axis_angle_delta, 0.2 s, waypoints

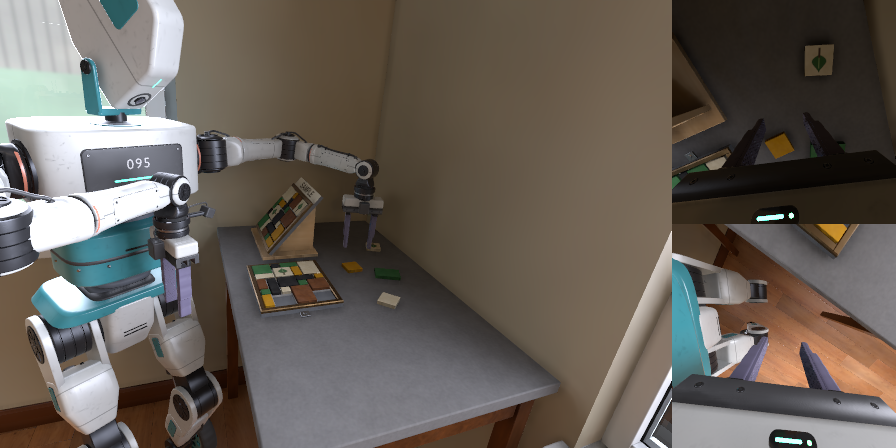R 260 1 74, 0 0 -100, 99 -13 0, 60. L 332 615 57, 0 -1 -100, 75 66 -1, 70. Base. Camera 918 -369 548, -53 77 -35, 80 60 9

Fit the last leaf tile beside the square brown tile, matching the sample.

right position: 0.0 0.0 0.0
left position: -0.1 6.0 0.0; rotation: 0.17 -0.03 -0.98 3.1
